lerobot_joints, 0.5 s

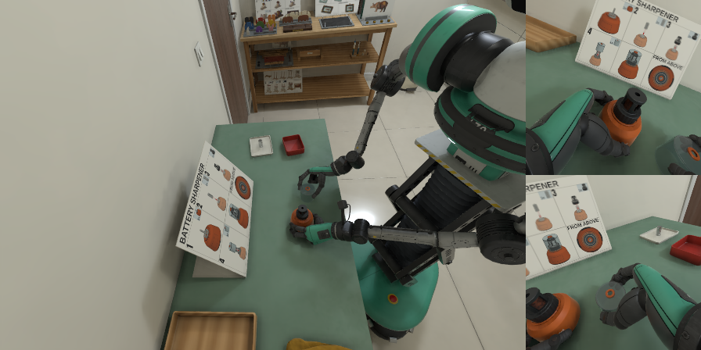R joints -25 45 -30 109 -43 -52 157, 352 -280 42, 64 30 -70, 43 -90 1, 51, tips 15 12 125, 24 77 125, 6 79 125, -10 42 56, -22 42 51. L joints 11 -3 -45 61 0 -8 75, 428 -173 22, 8 -82 -57, -100 -10 1, 80, tips 15 2 125, 24 -92 125, 6 -94 125, -10 -43 56, -22 -41 51. Torso joints 397. Base. Camera 666 231 860, -17 -63 -76, -92 37 -10
{"right_j1.pos": -24.5, "right_j2.pos": 45.2, "right_j3.pos": -29.7, "right_j4.pos": 109.4, "right_j5.pos": -43.4, "right_j6.pos": -52.2, "right_j7.pos": 157.4, "right_grip.pos": 53, "right_thumb_x.pos": 15.3, "right_thumb_y.pos": 12.2, "right_thumb_z.pos": 124.6, "right_index_x.pos": 23.6, "right_index_y.pos": 76.9, "right_index_z.pos": 125.4, "right_middle_x.pos": 5.6, "right_middle_y.pos": 78.6, "right_middle_z.pos": 125.3, "right_ring_x.pos": -9.9, "right_ring_y.pos": 42.1, "right_ring_z.pos": 56.1, "right_little_x.pos": -21.9, "right_little_y.pos": 42.0, "right_little_z.pos": 50.8, "left_j1.pos": 11.4, "left_j2.pos": -2.8, "left_j3.pos": -45.3, "left_j4.pos": 60.6, "left_j5.pos": -0.4, "left_j6.pos": -7.6, "left_j7.pos": 74.5, "left_grip.pos": 83, "left_thumb_x.pos": 15.3, "left_thumb_y.pos": 1.8, "left_thumb_z.pos": 124.5, "left_index_x.pos": 24.3, "left_index_y.pos": -91.7, "left_index_z.pos": 125.3, "left_middle_x.pos": 5.9, "left_middle_y.pos": -93.8, "left_middle_z.pos": 125.3, "left_ring_x.pos": -9.9, "left_ring_y.pos": -42.8, "left_ring_z.pos": 56.0, "left_little_x.pos": -21.8, "left_little_y.pos": -41.3, "left_little_z.pos": 50.9, "t1.pos": 397.1, "forward.pos": 0.0, "left.pos": 0.0, "turn_left.pos": 0.0}

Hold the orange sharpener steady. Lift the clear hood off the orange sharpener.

{"right_j1.pos": -24.6, "right_j2.pos": 45.3, "right_j3.pos": -29.7, "right_j4.pos": 109.3, "right_j5.pos": -43.5, "right_j6.pos": -52.1, "right_j7.pos": 157.5, "right_grip.pos": 71, "right_thumb_x.pos": 15.6, "right_thumb_y.pos": 5.3, "right_thumb_z.pos": 124.7, "right_index_x.pos": 23.8, "right_index_y.pos": 86.8, "right_index_z.pos": 125.6, "right_middle_x.pos": 5.8, "right_middle_y.pos": 87.4, "right_middle_z.pos": 125.5, "right_ring_x.pos": -9.9, "right_ring_y.pos": 41.6, "right_ring_z.pos": 59.6, "right_little_x.pos": -21.9, "right_little_y.pos": 41.0, "right_little_z.pos": 53.8, "left_j1.pos": 11.4, "left_j2.pos": -2.9, "left_j3.pos": -45.2, "left_j4.pos": 60.5, "left_j5.pos": -0.5, "left_j6.pos": -7.5, "left_j7.pos": 74.5, "left_grip.pos": 67, "left_thumb_x.pos": 17.3, "left_thumb_y.pos": -43.2, "left_thumb_z.pos": 119.5, "left_index_x.pos": 22.3, "left_index_y.pos": -67.6, "left_index_z.pos": 124.3, "left_middle_x.pos": 5.9, "left_middle_y.pos": -72.8, "left_middle_z.pos": 123.3, "left_ring_x.pos": -10.0, "left_ring_y.pos": -43.1, "left_ring_z.pos": 55.9, "left_little_x.pos": -21.1, "left_little_y.pos": -40.5, "left_little_z.pos": 51.6, "t1.pos": 397.1, "forward.pos": 0.0, "left.pos": -0.1, "turn_left.pos": 0.0}
